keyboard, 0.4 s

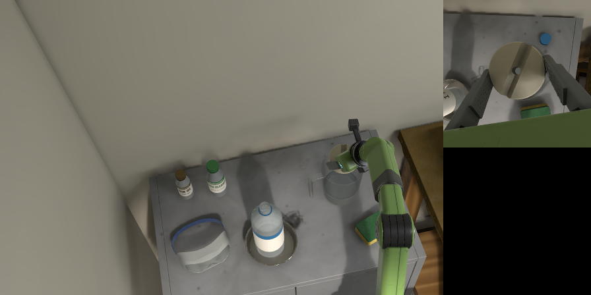R 163 1413 878, -26 85 47, 88 0 48, 79. Camera 1605, -10 83 55, 99 12 0

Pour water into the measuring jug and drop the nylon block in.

> f8 w1 x8
